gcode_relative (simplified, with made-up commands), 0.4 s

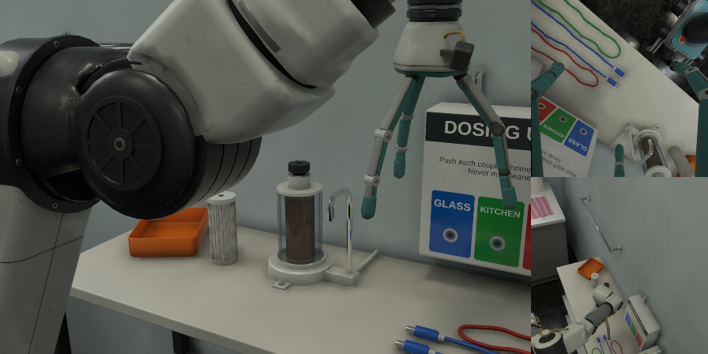R 404 -334 226, 0 0 -100, 0 100 0, 175, tips 0 -96 200, 83 48 200, -83 48 200. Base. Camera -302 -441 456, 87 39 -28, 40 -91 -3

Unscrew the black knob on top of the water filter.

G91 G1 X-0.3 Y-1.0 Z-0.5 A0.2 B0.1 C0.0 S174.9
M100 (base) 8.0 54.7 0.0
